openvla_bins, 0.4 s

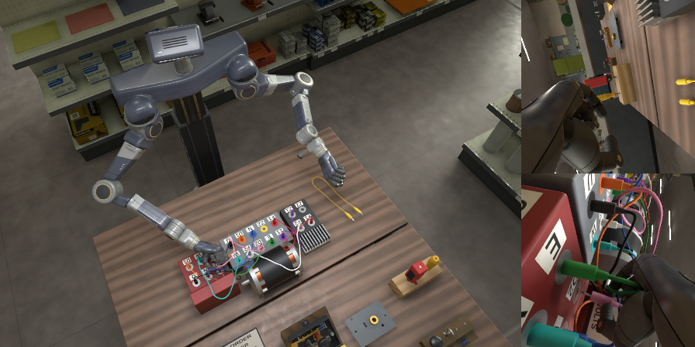R -159 379 1546, 33 95 -3, 95 -32 3, 2, tips 17 34 107, 18 56 109, 7 45 63, -10 43 56, -22 42 51. L 344 18 1615, 87 35 35, 13 -84 53, 14, tips 17 -26 106, 17 -68 108, 6 -43 74, -10 -41 65, -21 -39 60. Base. Camera 1587, -5 -54 -84

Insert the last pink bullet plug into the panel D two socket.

128 133 133 126 125 129 1 128 128 128 128 128 128 128 128 128 128 128 128 128 128 128 128 128 128 128 128 128 39 128 128 128 128 128 128 128 128 128 128 128 128 128 128 128 128 128 128
